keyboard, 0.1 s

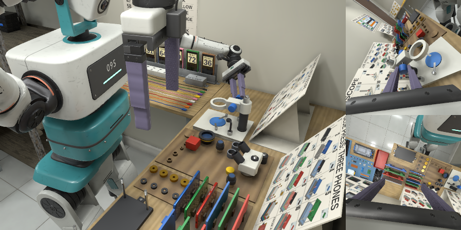R -29 247 420, 0 100 0, 33 0 94, 128. L 268 568 986, -4 40 -91, -60 72 35, 28. Base. Camera 1503, -1 55 83, 100 2 0

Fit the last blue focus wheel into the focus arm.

L> a1 s1 x11
